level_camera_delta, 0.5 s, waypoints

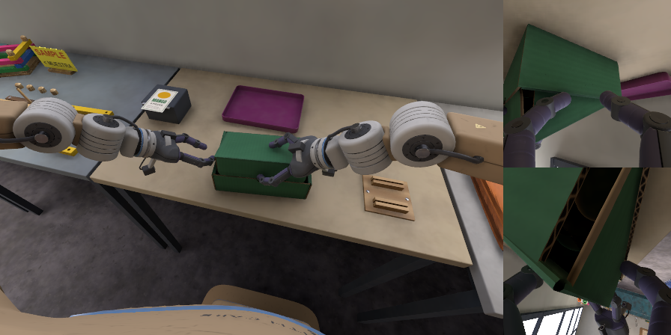R 40 422 341, -61 67 42, -34 26 -90, 74, tips 0 -47 146, 0 44 147. L -120 436 383, 64 64 42, -55 0 84, 31, tips 0 22 146, 0 -26 148. Base. Head 13 52. Camera 526, 0 80 61, 100 0 0

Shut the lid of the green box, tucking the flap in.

R495511494488514508479t500510499i500492500 L447490532529513510496t500500500i500504499 B500500500
